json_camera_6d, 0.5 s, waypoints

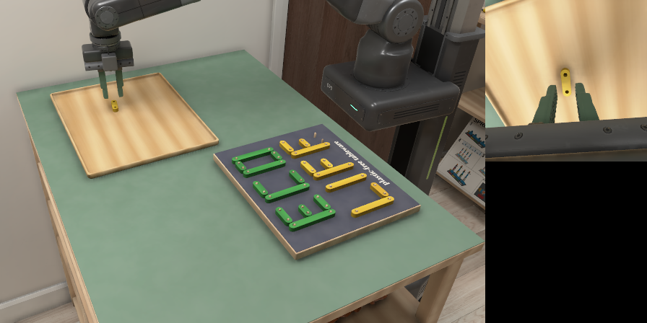R -318 -171 1239, -3 81 59, 95 -15 27, 24. Base. Camera 654, 3 -81 -59
{"arm": {"position": [-0.318, -0.171, 1.239], "rotation": [-0.305, -0.573, 0.761, 0.952, -0.154, 0.266], "gripper": 0.024}, "base": [0.000, 0.000, 0.000]}

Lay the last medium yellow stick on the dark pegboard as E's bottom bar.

{"arm": {"position": [-0.319, -0.147, 1.256], "rotation": [-0.305, -0.573, 0.761, 0.952, -0.155, 0.266], "gripper": 0.024}, "base": [0.000, 0.000, 0.000]}
